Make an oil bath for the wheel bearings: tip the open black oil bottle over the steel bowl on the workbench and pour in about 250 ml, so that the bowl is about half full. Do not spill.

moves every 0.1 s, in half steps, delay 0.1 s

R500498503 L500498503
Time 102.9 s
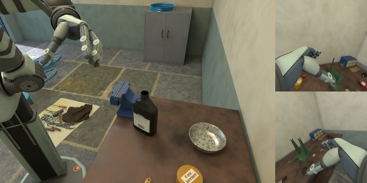C537 R369564276590544504504501400081t513490603i518589604m503590605r489590602e258542303 L466534322486545412404517524080t513510603i518411604m503411605r489410602e387516367

L505506512498496501500
L514520525497490500500
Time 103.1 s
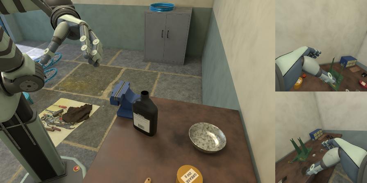C537 R369564276590544504504501400081t513490603i518589604m503590605r489590602e258542303 L467534323487545412404517523080t513510603i518411604m503411605r489410602e387516367

L527534543494482500500
L536544556492474499500
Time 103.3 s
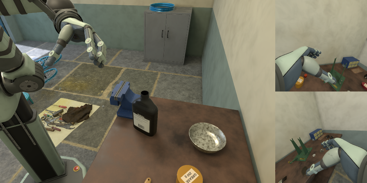C537 R369564276590544504504501400081t513490603i518589604m503590605r489590602e258542303 L468536325491544411403518519080t513510603i518411604m503411605r489410602e387516367

L543554568490468501500
L549560574490466501500
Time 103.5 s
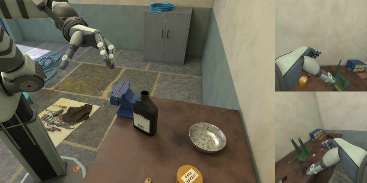C537 R369564276590544504504501400081t513490603i518589604m503590605r489590602e258542303 L474543333503540408402518505080t513510603i518411604m503411605r489410602e388516367

R498500501 L551566577490464501500e536502495
L553566579490462501500e544504496
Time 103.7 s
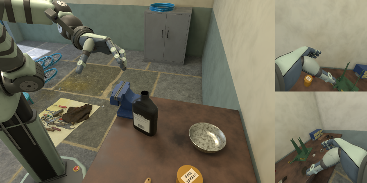C537 R369564276590544504504501400081t513490603i518589604m503590605r489590602e258542303 L479547339512537408402518495080t513510603i518411604m503411605r489410602e390516368

L550568579487462501500e551504501
L549566577487462501500e559504507
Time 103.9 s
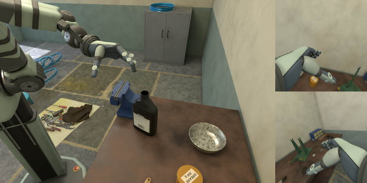C537 R369564276590544504504501400081t513490603i518589604m503590605r489590602e258542303 L485554347524534409403518481080t513510603i518411604m503411605r489410602e394516367

L547568578489462499500e565508507
L544568578489462499500e570512508
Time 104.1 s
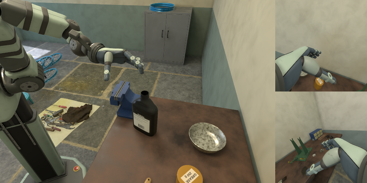C537 R369564276590544504504501400081t513490603i518589604m503590605r489590602e258542303 L490561355537529412407516467080t513510603i518411604m503411605r489410602e401516368

L540566574490464501500e572518506
L534556563490470501500e572528488
